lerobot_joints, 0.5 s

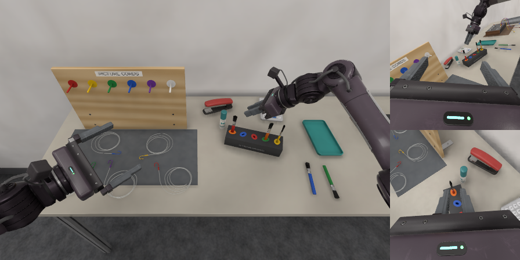R joints 57 35 -37 58 -73 -6 -145, 677 -196 176, 36 59 -73, 85 -52 0, 21. L joints 17 101 -64 138 31 13 -141, 423 169 295, 68 -73 -7, -69 -59 -42, 110. Torso joints 766. Camera 134 0 676, 67 0 -74, 0 -100 0
{"right_j1.pos": 57.0, "right_j2.pos": 34.8, "right_j3.pos": -36.7, "right_j4.pos": 58.2, "right_j5.pos": -73.1, "right_j6.pos": -5.7, "right_j7.pos": -145.4, "right_grip.pos": 19, "left_j1.pos": 17.3, "left_j2.pos": 101.0, "left_j3.pos": -63.9, "left_j4.pos": 137.9, "left_j5.pos": 31.4, "left_j6.pos": 13.4, "left_j7.pos": -140.6, "left_grip.pos": 100, "t1.pos": 766.0}

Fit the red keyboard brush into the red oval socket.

{"right_j1.pos": 73.4, "right_j2.pos": 23.4, "right_j3.pos": -56.0, "right_j4.pos": 26.5, "right_j5.pos": -77.5, "right_j6.pos": 11.3, "right_j7.pos": -167.3, "right_grip.pos": 19, "left_j1.pos": 17.2, "left_j2.pos": 101.0, "left_j3.pos": -64.0, "left_j4.pos": 137.9, "left_j5.pos": 31.5, "left_j6.pos": 13.5, "left_j7.pos": -140.7, "left_grip.pos": 100, "t1.pos": 766.5}
